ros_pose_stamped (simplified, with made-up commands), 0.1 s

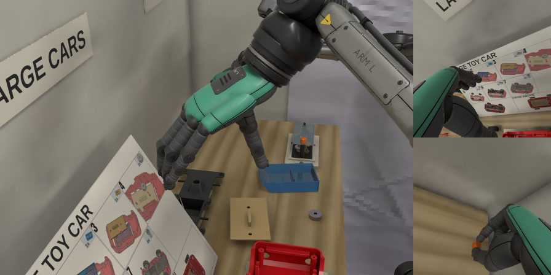R 373 -723 65, 2 0 -100, 75 -66 2, 3, tips 15 32 124, 16 57 125, 7 44 66, -10 41 59, -21 40 53. L 511 -11 339, 0 0 -100, -100 0 0, 96, tips 15 12 123, 21 -106 124, 4 -106 125, -13 -107 122, -28 -104 102. Base. Camera 585 465 654, -12 -86 -50, -99 15 -3
right_pose: {position: {x: 0.3729, y: -0.7226, z: 0.0654}, orientation: {x: 0.910, y: 0.413, z: 0.007, w: 0.006}}
right_gripper: {position: 0.0030}
right_thumb: {thumb_x: 0.0149, thumb_y: 0.0323, thumb_z: 0.1240}
right_index: {index_x: 0.0160, index_y: 0.0568, index_z: 0.1253}
right_middle: {middle_x: 0.0066, middle_y: 0.0438, middle_z: 0.0661}
right_ring: {ring_x: -0.0098, ring_y: 0.0407, ring_z: 0.0586}
right_little: {little_x: -0.0214, little_y: 0.0404, little_z: 0.0530}
left_pose: {position: {x: 0.5108, y: -0.0105, z: 0.3390}, orientation: {x: -0.707, y: 0.707, z: 0.000, w: 0.000}}
left_gripper: {position: 0.0960}
left_thumb: {thumb_x: 0.0151, thumb_y: 0.0120, thumb_z: 0.1231}
left_index: {index_x: 0.0211, index_y: -0.1057, index_z: 0.1242}
left_middle: {middle_x: 0.0040, middle_y: -0.1062, middle_z: 0.1253}
left_ring: {ring_x: -0.0125, ring_y: -0.1069, ring_z: 0.1216}
left_little: {little_x: -0.0281, little_y: -0.1044, little_z: 0.1022}
base: {forward: 0.0000, left: 0.0000, turn_left: 0.000}

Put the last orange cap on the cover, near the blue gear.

right_pose: {position: {x: 0.3337, y: -0.6965, z: 0.0899}, orientation: {x: 0.903, y: 0.429, z: 0.004, w: 0.002}}
right_gripper: {position: 0.0000}
right_thumb: {thumb_x: 0.0159, thumb_y: 0.0399, thumb_z: 0.1221}
right_index: {index_x: 0.0171, index_y: 0.0498, index_z: 0.1231}
right_middle: {middle_x: 0.0066, middle_y: 0.0438, middle_z: 0.0645}
right_ring: {ring_x: -0.0099, ring_y: 0.0415, ring_z: 0.0575}
right_little: {little_x: -0.0210, little_y: 0.0413, little_z: 0.0520}
left_pose: {position: {x: 0.5104, y: -0.0103, z: 0.3391}, orientation: {x: -0.707, y: 0.707, z: 0.000, w: 0.001}}
